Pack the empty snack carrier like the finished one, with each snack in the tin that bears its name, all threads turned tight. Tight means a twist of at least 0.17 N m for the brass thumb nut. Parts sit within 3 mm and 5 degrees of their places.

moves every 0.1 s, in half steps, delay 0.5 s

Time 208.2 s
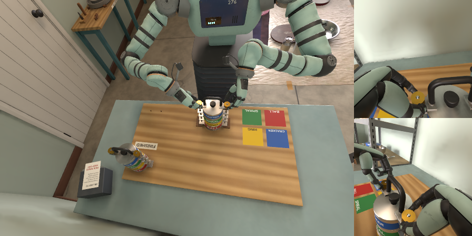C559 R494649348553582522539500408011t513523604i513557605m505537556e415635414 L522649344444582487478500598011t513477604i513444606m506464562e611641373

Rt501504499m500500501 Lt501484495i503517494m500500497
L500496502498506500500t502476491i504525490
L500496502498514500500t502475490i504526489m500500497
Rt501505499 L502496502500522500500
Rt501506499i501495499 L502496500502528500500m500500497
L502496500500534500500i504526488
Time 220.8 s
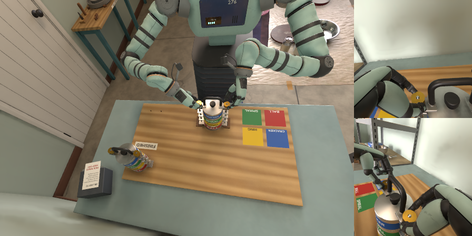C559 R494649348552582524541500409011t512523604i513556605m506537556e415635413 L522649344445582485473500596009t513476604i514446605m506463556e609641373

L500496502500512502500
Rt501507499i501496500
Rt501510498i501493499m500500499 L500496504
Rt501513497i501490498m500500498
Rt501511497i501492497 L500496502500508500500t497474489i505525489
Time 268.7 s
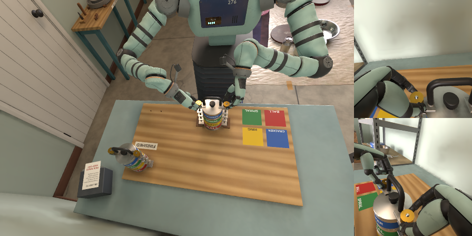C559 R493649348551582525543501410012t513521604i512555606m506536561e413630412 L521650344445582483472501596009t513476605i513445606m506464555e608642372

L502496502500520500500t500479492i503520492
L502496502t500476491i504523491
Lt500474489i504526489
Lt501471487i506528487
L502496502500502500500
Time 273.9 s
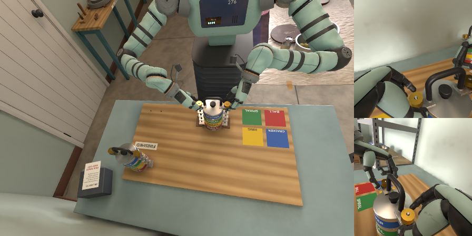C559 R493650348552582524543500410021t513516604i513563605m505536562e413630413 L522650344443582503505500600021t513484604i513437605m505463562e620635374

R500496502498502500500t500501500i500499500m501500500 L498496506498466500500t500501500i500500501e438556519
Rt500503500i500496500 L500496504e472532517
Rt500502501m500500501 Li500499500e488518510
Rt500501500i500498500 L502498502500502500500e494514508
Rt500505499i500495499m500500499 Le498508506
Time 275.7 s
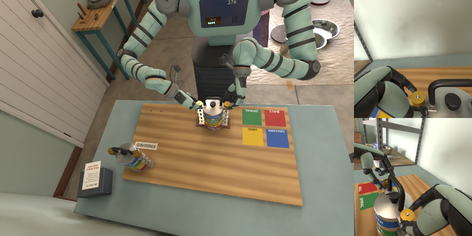C559 R493649348551582527547500412009t513524604i513555605m505536555e414630412 L523649344446582480465500594018t513482604i513439605m505463562e603649377

Rt500501499i501498499m500500502 L500496502t500498499i500503499
Rt500501500m500500503 Lt500493499i501509498m500500498
Rt500503499i500496499m500500503 Lm500500497
Rt500508498i501492498 Lt501493498
Rt501513496i502486496m500500499 Li501508498m500500497
Rt501515496i502485495m500500498 Lt501492498
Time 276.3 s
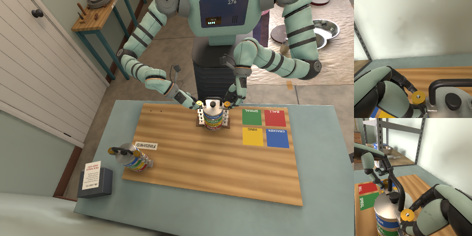C559 R493649348551582527547500412011t513523604i513556605m505537553e414630412 L523649344446582480466500594012t513478605i513443606m505463562e604649377

Lm500500497
Rm500500498 Lt500496499i500504499m500500499
Rt501513496i502486496 Lt500501500i500499500m500500501
Rt501512497i502488497m500501498
Rt501511497i502489497 Lt500502500i500498500m500500502
Rt501509498i502490498 L498498502t500502500i500498500
Rt500507498i501492498
Rt500506498i501493498 Lt500495500i500505500m500500503
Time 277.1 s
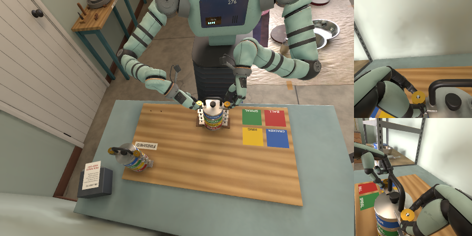C559 R493649348551582527547500412009t513524604i513555605m506537554e414630412 L523649344446582480466500594011t513477604i513444605m505463557e604649377

Rt500504499i501495499 L502496502t500495500
Rt500503499i501496499m500499501 Li500506500
Rt500505499i501494499m500499502 Li501504499
Rt500507499i501492498m500500501 Lt501491498i502510497m500500499
Rt500508498i501491497 Lt501485496i502516495m500500497
Rm500501499 Lt501484495i502517495
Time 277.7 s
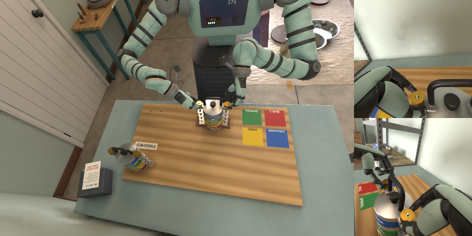C559 R493649348551582527547500412010t513524604i513555605m506538553e414630412 L522650344446582480466500594014t512479604i513442606m505463560e604649377

Rt500507498i501493498m500500499 Lt501483495m500500497
Rt500508498i501492498 Li503517495m500500497
Rt500511497i501489497 Li503517494
Rt501512497i502487497 Lm500500497
Lt501492498i501509498m500500499
Ri502488497 Lt500499500i499500500m500500501
Rt500509498i501491497 Lt500501500i500499500
Rt499506499i500493498 Lt500502500i500499500
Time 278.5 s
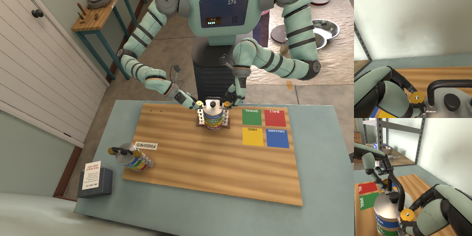C559 R493649348551582527547500412010t513524604i513555605m506538553e414630412 L522650344446582480466500594010t513476604i513445606m505463557e604649377

Rt499504499i500495499 Lt500502500i500499500m500500501
Rt500503499i501496499m500500502 Lt500502500i500498500
Rt500502499i501497499m500499503 Lt500503500i500497500
Rt500501500i501498500m500499504 Lt500502500
Rt500503499i500496499 Lt500501500m500500502
Rt500507498i501492498 Lm500500503
Rt500510498i501489497m500501499 Li500501500m500500503
Rm500500498 Lm500500503
Rt500510498i501489497
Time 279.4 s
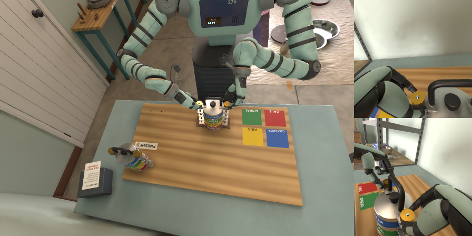C559 R493649348551582527547500412011t513523604i513556605m506537554e414630412 L522649344446582480466500594015t513480605i513441606m506463558e604649377

Rt500509498i501490498m500500498
Rt500507498i501492498
Rt500505499i501494499
Rt500503499i501496499 L502498502
Rt500501499i501497499m500500502
Rt500501500i501498500m500500503 L502496504
Rt500501500m500500504 Lt500496500i500505500
Rt500505499i501494499 Lt500494500i500508500
Rt500507499i500492498m500500499 Li500507499
Rt500505499i500494498 Lt500497500i500502499
R502498504t500503499i500496499 Lt500494498i501510497
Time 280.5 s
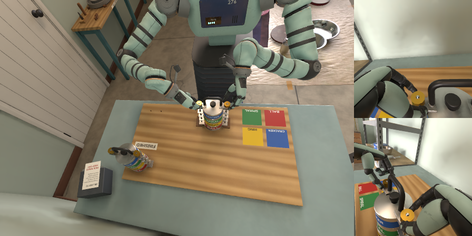C559 R493649348551582527547500412011t513523604i513556605m506537554e414630412 L523650344446582480466500594017t513481605i513440606m506463562e604649377

Rt500502499i501498499m500500501 Lt501488496i502516495m500500497
Rt500501500 Lt501483494i503520493
Rt500503499i501496499 Lt501486496i503517495
Rt500507498i501492498 Lt501491498i502512497m500500497
Rt501512497i502487497m500500499 Lt501493499i502510498
Rt501515496i502485495m500500498 Lm500500497
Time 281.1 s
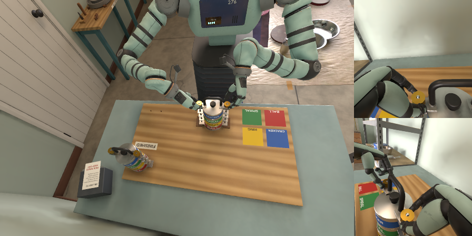C559 R493649348551582527547500412011t513523604i513556605m506537556e414630412 L523649344446582480466500594011t513477605i512444606m506463562e604649377

Ri502485495 Lm500500497
Rt501513496i502486496m500500498 Lt501491498i501511497
Rt501511497i502489497m500500498 Lt501488497i502514496m500500498
Rt501509498i501491498 L500498502500502500500t501489497i502513496m500500498
Rt501508498i501492498m500501498 Lt501487496i502516495
Rt500507498 L500496502500502500500t501484495i502518494m500499498
Rt500506499i500493498 L500496502500504500500t502481493i504521492
Rt500505499i500494499m500500501 L500496502500512500500t503478492i505525490
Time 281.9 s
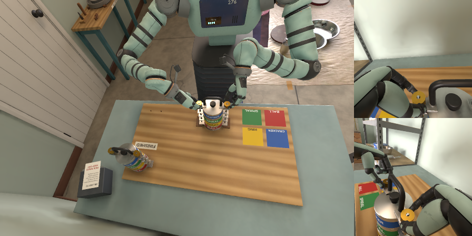C559 R493649348551582527547500412009t513524604i513555605m506537555e414630412 L523649344446582480466500594011t513477605i513445606m506463555e604649377

Rt500504499i500495499 L500496502500522500500t503480493i504522491
Ri501496499m500499502 L502498500500530500500t502478492i504526489
Rt501503499i501497499m500499502 L502498500500530500500t501485495i503519493
Ri500498500m500499503 L500496500500520500500t501488497i500516495e528480497
Rt500504499i500496499 Lt501486496i502517495
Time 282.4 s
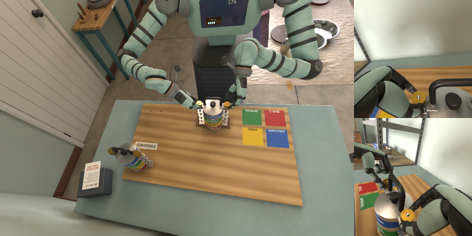C559 R493649348551582527547500412011t513523604i513555605m506538553e414630412 L523650344446582482469500595010t513476604i514445606m506462553e605649377

Rt500508498i501492498 Lt501484495i503518494
Rt501509498m500501499 Lt501482494i503519493
Rm500500498 Lt501486496i503515495
Lt500495499i501505499
Rm500500498 Lt500501500i500499500
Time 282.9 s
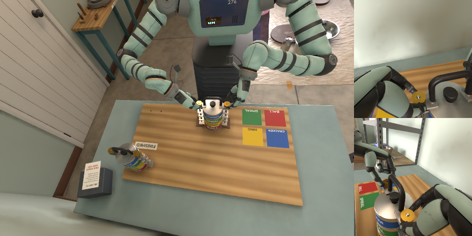C559 R493649348551582527547500412011t513523604i513556605m506537556e414630412 L523650344443582495490500600010t513477604i513446606m506462552e614643376

Rt500508498 Lt500501500i499499500
Lt500502500i500498500
Rt500507498m500501499 Lt500502500i500498500
Rt500507499 Lt500506500i500494500m500500502
Lt500504500i500495499m500501505
Ri501493499 Lt499502500
Rt500506499i501494499 Li500499500m500500505
Rt500505499i501496499m500500501 Lm499500505
Rt500503499m500499502 Li500501500
Rt500502499i500498499m500499503 Lm500500503
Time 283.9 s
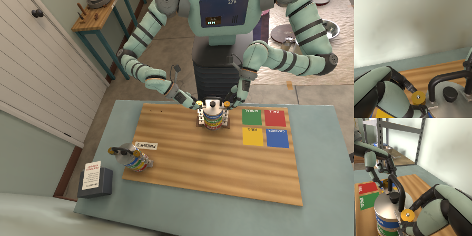C559 R493649348551582527547500412011t513523604i513555605m506538553e414630412 L523650344443582495490500600018t513482605i512440606m506462553e614643376

Rm500499504
Rt500503499i500497499 Lm500500501
Rt500507499i501493499 L502496504498498502500
Rt501512497i502488497m500500499 L500496506498484502500
Rt501515496i502485496m500500498 L498496506500468500500
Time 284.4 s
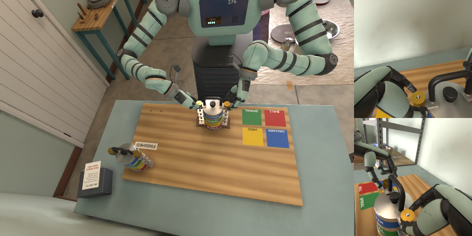C559 R493649348551582527547500412011t513523604i513555605m506537554e414630412 L523650344443582495490500600019t513483605i513438606m505463561e614643376

Rt501513496i502488496m500500497 L496498506500464500500
Rt501509498i502491498 L498498506500468500500e442538511
Rt500506498i501493498m500501498 L500496506500476500500e450538519
Rt500505499i501495499 L500496504500486500500e466528519
Rt499504499i500496499m500501500 L500498502500498500500e486516512
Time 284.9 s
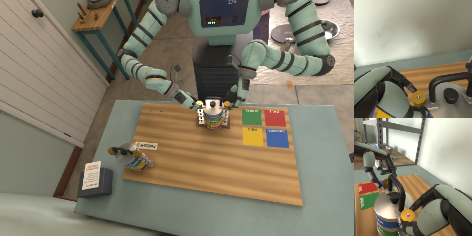C559 R493649348551582527547500412010t513524604i513555605m506536557e414630412 L523649344443582489482500598019t513483605i513439605m505463562e613644376

Rt500503499m500500502 L502498502498504500500e500508506
Ri501497499 L502496500498506500500e504504506
Rm499499503 L502498500500506500500e504504506
Rt500506499i501494499 L502498502
Rt501510498i501491498m499500500
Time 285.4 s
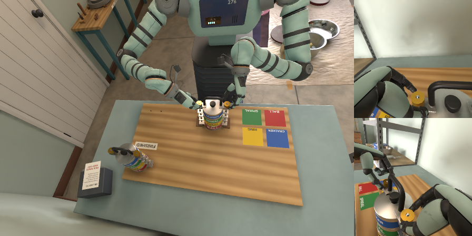C559 R493649348551582527547500412011t513523604i513555605m506537554e414630412 L522649345447582478461500592019t513483605i513439605m505463562e600653380

Rt501514497i502486496m500501498
Rm500500498
Rt500510498i501489497m500500498
Rt500507498i500492498m500501498
Rt500505499i500494499
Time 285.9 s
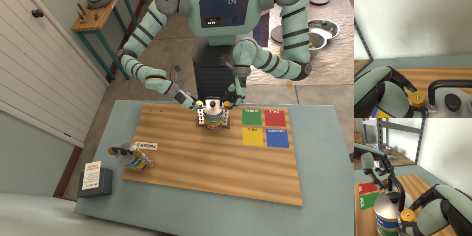C559 R493649348551582527547500412010t513523604i513555605m505537557e414630412 L522649344446582479464500593019t513483605i513439605m505463562e600655382

Rt500504499i501496499m501500500
Rt500503499m500499502 L502496502
Rt500502499i501497499m500499503
Rt500501500i500498500m500499504 L502498502
Rt500503500i500497500
Rt500507498i500493498 Lt500495500i500505500
Rt500506498m500501499
Rt500504499i501495499 Lt500495500i500505500
Rt500503499i501497499 Lt500495500i500505500
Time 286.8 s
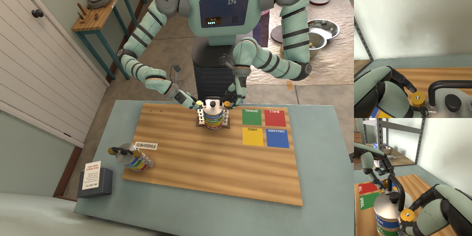C559 R493649348551582527547500412011t513523604i513556605m505537555e414630412 L523649344446582479464500593019t513483605i513439605m505463562e600655382

Rt500506499i501494499 Lt500501500i500503500
Lt501489497i502511497m500500499
Rt500508498i501492498m500500499 Lt502478492i504521492m500500497
Rt500507498i501493498m500500498 Lt503469487i505529486
Rt500505499i501495499 Li504528487m500500497
Rt500504499i500497499m499500500 Li504529486m500500497
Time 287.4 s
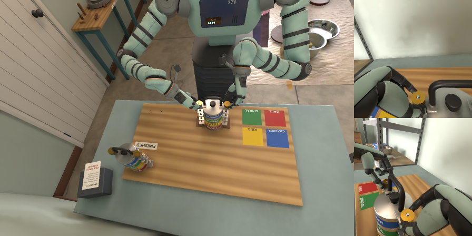C559 R493650348551582527547500412011t513523604i513555605m506537556e414630412 L523649344446582479464500593013t513479605i513444606m505463562e600655382

Rm500500501 Lt505472488
Rm500500502 Lt504479493i503523491m500500497
Rt500505499i501495499 Lt504487496i503515495
Rt500508498i501493498m500499500 Lt502493498i499508497m500500499
Rt501512498i501491498m500500498 Lt499500500i493501499m500500502
Lt500501500i497500500m500500502
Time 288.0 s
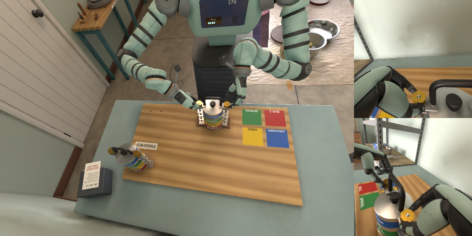C559 R493649348551582527547500412011t513523604i513555605m505537555e414630412 L523650344446582479464500593008t511475604i513446605m505463558e600655382

Rt501510498 Lt501502500i499499500
Rt501508498i501493498m500501498 Lt501502500i500499500
Rt501505499i501495499m500501499 Lt501503500i500498500
Rt501504499i501496499m500500501 Lt501505500i499496499m500500502
Rt500503499i500497499m500499503 Li499496500
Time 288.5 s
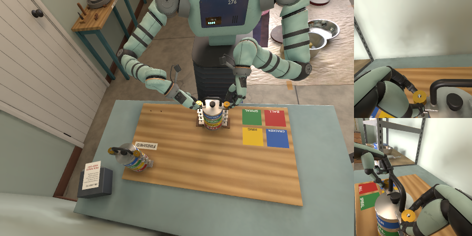C559 R493649348551582527547500412010t512523604i513555605m505537555e414630412 L523650344446582479464500593009t510476604i513444605m505463556e600655382

Rt500502499i500498499m500499504 Li500498500
Ri500498500 Lt501501500m500500502
Rt500504499m500500503 L502496502500502500500
Rt500507499i501493499m500500501 L500496502500504500500t501500501m500500503
Rt500509498i501491498m500500499 L500496502500506500500
Rt500507499i501493498m500500497 L500498502
Rt500505499i501495499 L502498502500502500500
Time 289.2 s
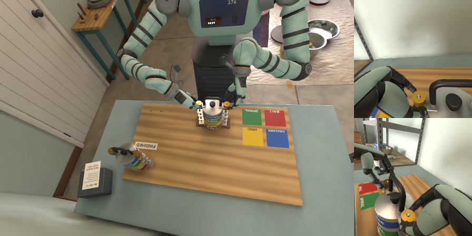C559 R493649348551582527547500412011t513523604i513555605m506537556e414630412 L523649344446582479464500593018t512482604i512439605m505463559e600655382

Rt500504499i501497499m500500499
Rt500503499i500498499m500500501
Rm500500503
Rt500502500i500498500
Rt500506499i501494499 L498496500
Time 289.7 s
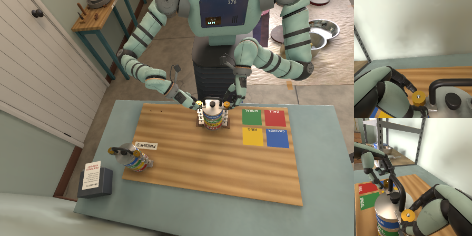C559 R493649348551582527547500412010t513523604i513555605m506537557e414630412 L522649344445582481467500595018t513482605i513439605m505463562e601654381

Rt500510498i501490498m500500499 L496496500500502500500
Rt500508498i501492498m500500498 L498498500
Rt500505499i501494499 L500498500
Rt500504499i501496499
Rt500503499i500497499
Rt500502499i500497499m500500501
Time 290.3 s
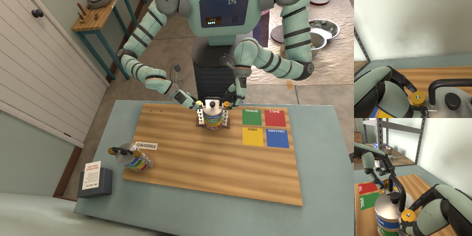C559 R493649348551582527547500412010t513523604i513555605m506537558e414630412 L522649344445582481468500595018t513482605i513439605m505463562e601654381

Rt500502500i500498500m500500502 Lt500497500i500502500
Rm500500503 L502496504500502500500t500492499i500506499m500500499
Rt500505499i501495499 Lt500494500i500505500m500500501
Rt501504499i501496499m500500501 L502498502500502500500t500495500i500504500
Rt500503499 Lt500498500i500502500m500500501
Ri500497499 Lt501491497i501508498m500500498
Rt500502500i500498500m500500501 Lt501485495i502514496m500500497
Lt501483494i502516495
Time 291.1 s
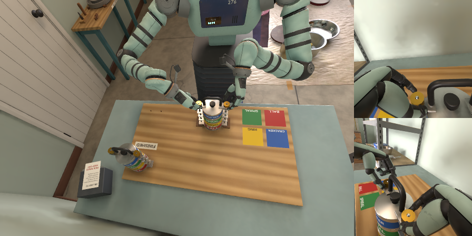C559 R493649348551582527547500412011t513523605i512556606m506536558e414630412 L522649344445582482469500595014t513479605i513441605m505463562e601654381

Ri500497499 Lt501482494i502516494m500500497
Li502516495
L504496502m500500497
Ri501498500
Rt499501500i500498500m499500501
Lt500491498i500508498
Lt500501500i500501500m500500501
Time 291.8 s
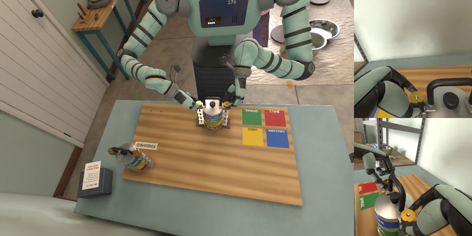C559 R493649348551582527547500412011t513523605i513556605m506536560e414630412 L522650344445582483470500595009t513475604i513445605m505463559e602654381

Li501500500
Rm500500501 L506496502t500499500i501500500
Ri500498500
hold
L502498504
Li499502499
Lt499496499
Lt499493498i499504499m500500504
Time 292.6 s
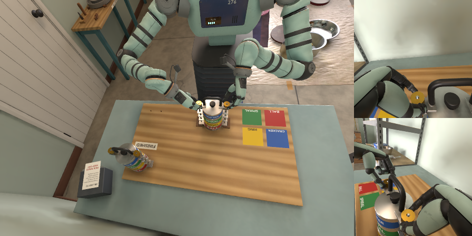C559 R493649348551582527547500412011t513522605i512556606m505536561e414630412 L522649344445582483470500595012t514478605i514443605m505463558e602654381

Lt500490497i501508498m500500501
Lt500491498m500500498
L502496500m500500497
Lm500500497
L502496502498502500500m500500497
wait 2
L502496502500502500500t500490497i501509498m500499498
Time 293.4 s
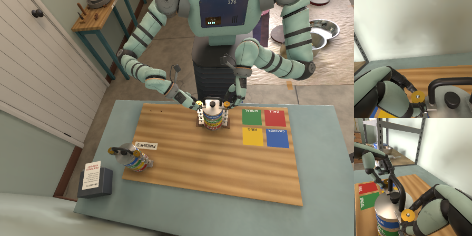C559 R493649348551582527547500412011t513522605i512556606m505536561e414630412 L522650344445582483470500595010t514476604i513443605m505463558e602654381

Lt500486496i501512497
L500496502500502500500
L500496502500504500500i502513497
L502498502500506500500
L502498500500508500500
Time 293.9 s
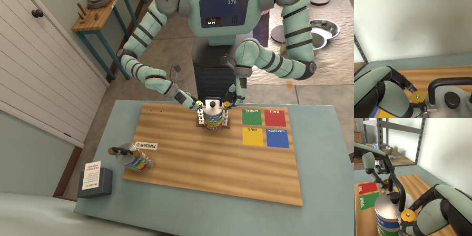C559 R493649348551582527547500412011t513522605i512556606m505536561e414630412 L522649344445582483471501596010t514477605i513443605m505463554e603653381

L502496500500510502500i501513496
L502496502500512502500
L502496502500508500500
hold
hold
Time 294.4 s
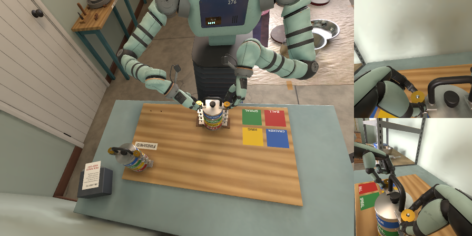C559 R493649348551582527547500412011t513522605i512556606m505536561e414630412 L522650344444582485475501597010t513476604i514444605m505462553e604653380

L502498502500510500500
L502498500500518500500
L502496500500512500500
L502496502
hold
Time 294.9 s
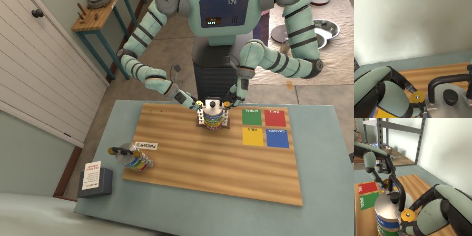C559 R493649348551582527547500412011t513522605i512556606m505536561e414630412 L522649344443582489481500598010t513476604i513444605m505462553e607651380

hold
L500498502500508500500
L500498502500514500500e520484496
L502496502500510500500
Lt498485495i502513496
Lt498487496i502512497
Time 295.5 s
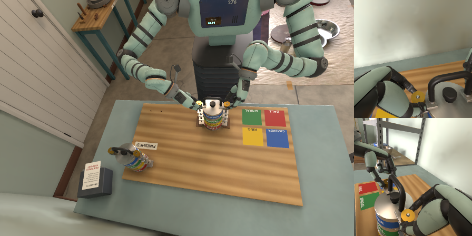C559 R493649348551582527547500412011t512522605i512556606m505536561e414630412 L522649344443582494490500599010t514476605i513445605m505462553e610649380

hold
L500496502500502500500
L500496500500510500500t499484495i503515495
L502496500500518502500t499481494i503518494
L502496502500514502500t500478492i504520492
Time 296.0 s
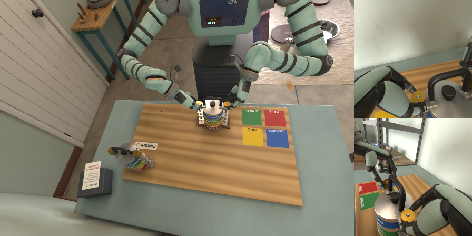C559 R493649348551582527547500412011t512522605i512556606m505536561e414630412 L523649344443582498496500600009t514475604i513445605m505462553e613647379

Lt500476490i504523491
Lt501474489i504525489
L500496502t501473488i502526488
L500496502498502500500i501526488
L502498502498514498500
L502498500500528498500
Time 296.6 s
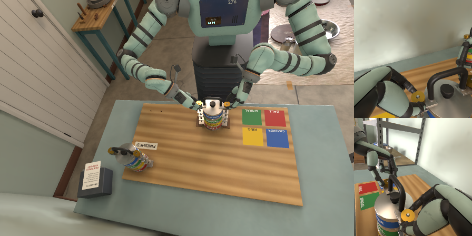C559 R493649348551582527547500412011t512522605i512556606m505536561e414630412 L523649344442581503505500600008t513475604i513445605m505462553e616646379

L502496498500536500500t501476490i503524490
L502496498500536502500t500473488i503526488
Rt500502499i500499499 L500496500500522502500
L500496502500508500500
hold
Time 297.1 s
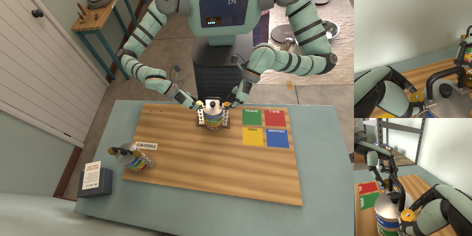C559 R493649348551582527547500412011t512522605i512556606m505536561e414630412 L522649344443582505510501600008t513474604i514445605m505462553e617645379

hold
Rt500507499i501496500 L500496504500516500500
Rt500510498i501493499m500500498 L500496502500528500500
Ri501492498m500500497
Rt500507498i500495498 L500496502500506500500t496472488
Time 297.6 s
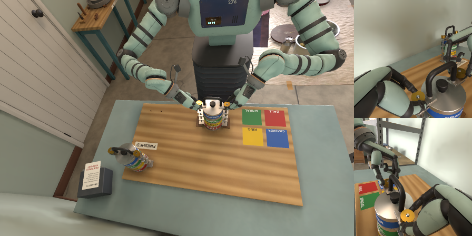C559 R493650348551582527547500412012t513522605i513556605m505536561e414630412 L523650343445582518532501595008t516475605i514445605m505462553e621641378

Rt500506499i500497499m500500497 L500496504
Rt500504499i500498500
Rt500503499i501499500m500500499 Lt498479492i503520493
Rm500500501 Lt498492498i501507498
Ri500499500m500500502 Lt500501500i500499500
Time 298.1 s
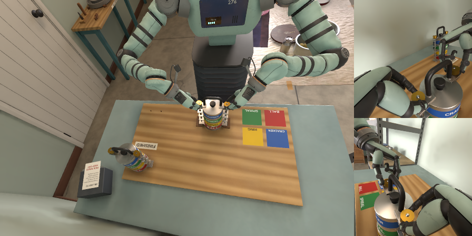C559 R493650348551582527547500412010t513522605i513554605m505536560e414630412 L523650343448582524543501590008t517475605i514446604m505462553e622640378

Rt500503500m500500502 Lt499501500
R500496502m500500502 Lt499502500i500499500
Lt499502500i500499500
Lt499506499i500495500m500500501
Lt497506499i500493500m500501505
Ri500499499m500500501 Lt497504500i500495501m500500505
Lt497501500i500499500m500500505
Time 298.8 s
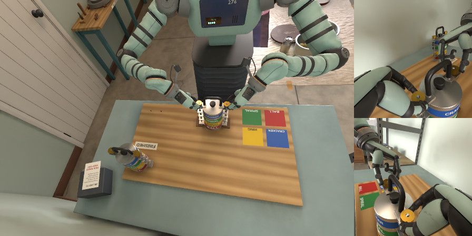C559 R493650348551582527547500412012t513522605i513555606m505536559e414630412 L523649344448582524543501590011t518477605i513443605m505462553e622640378

Lt498500500i500502500m500500505
hold
Ri500498500 Lt499500500
Rt500503499i500497500 Lt499500500m500500501
Rt500504499 Lm500500501
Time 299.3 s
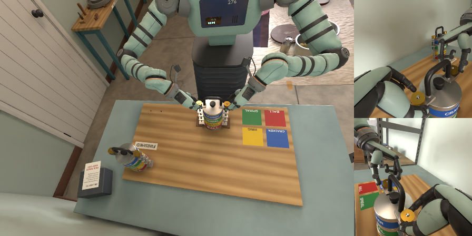C559 R493649348551582527547500412011t513522605i513556606m505536560e414630412 L522649344448582525544501590020t515483604i513437605m505463557e622640378

Rt500503499m500500499 L500496502500498500500
Rt500502499 L500498504502486500500
Ri500498500 L502498508502472500500
Rt500502500m500500501 L502496508500472500500
L500496504500478500500t500498500i499501500
L500498502t500497500i500501500
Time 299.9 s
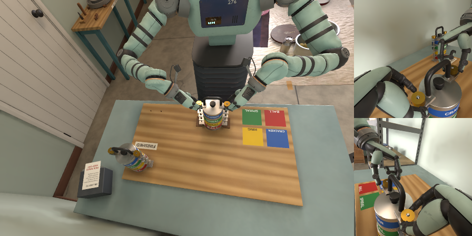C559 R493649348551582527547500412011t513523605i512556606m505536561e414630412 L522649344448582524544501590019t513483604i513439605m505463562e622640378

Lt500493499i500506499m500500498
Rt500501499 Lt500496500i500504500m499500500
Lt500497500m500500501
Lt500501500i500499500m500500501
Lt500495499i500505499m500500499
